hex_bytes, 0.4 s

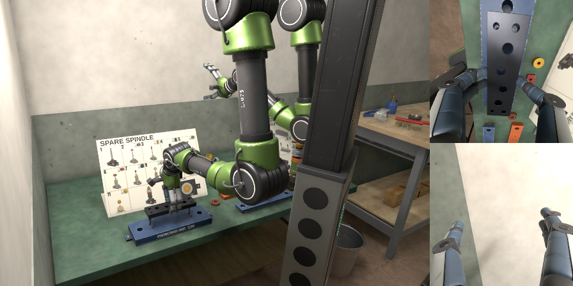R -25 253 1398, -66 -4 75, 3 -100 -3, 126, tips 0 -75 146, 12 74 147, -12 74 147. L -131 613 931, 0 100 1, -49 0 87, 44, tips 0 32 145, 12 -29 146, -12 -29 146. Base. Camera 1489, 2 37 93, 100 -4 0

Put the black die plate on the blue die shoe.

800800800800800800000800800800800800800800800800806806865800800800C54800800800800800800800800800800800800
